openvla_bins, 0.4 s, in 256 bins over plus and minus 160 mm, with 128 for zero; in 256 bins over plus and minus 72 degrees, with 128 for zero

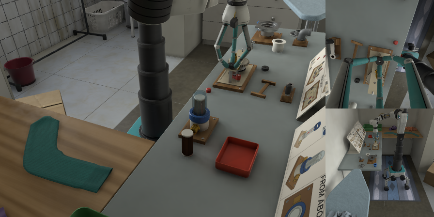R 236 -152 1039, 5 83 56, -70 -37 61, 20, tips 0 -16 198, 14 8 198, -15 8 198. Base. Camera 1377, -5 -83 -56

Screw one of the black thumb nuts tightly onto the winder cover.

127 128 128 131 191 171 8 128 128 128 128 128 128 128 128 128 128 128 128
